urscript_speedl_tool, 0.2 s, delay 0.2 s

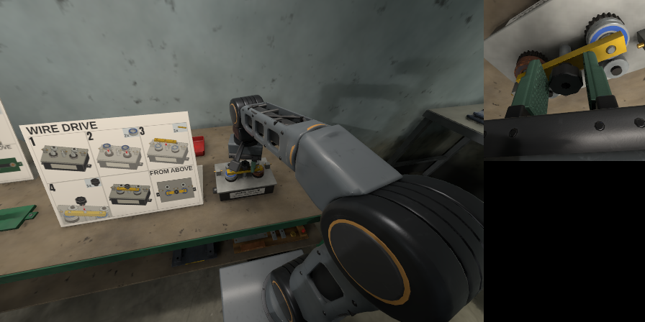R 11 372 371, -1 100 0, -99 -1 10, 39. Base. Camera 483, 0 69 73, 100 0 0

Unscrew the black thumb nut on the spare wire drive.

speedl(in_tool([0.001, 0.000, -0.005, 0.01, 0.00, 2.15]), a=5)
rq_move(149)
set_base([0.000, 0.000, 0.00])
